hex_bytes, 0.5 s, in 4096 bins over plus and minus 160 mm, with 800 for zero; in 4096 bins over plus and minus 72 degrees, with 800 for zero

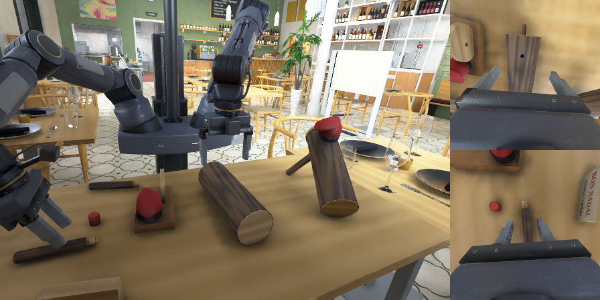R -307 340 392, 41 90 17, 38 0 -92, 50. L 14 258 604, 0 100 1, 92 -1 39, 110. Base. Camera 1188, 2 36 93, 100 -5 0

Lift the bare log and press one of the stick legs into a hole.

7FC7FE8158008008008AC7F67CE8EB8037FE7FA000800800800
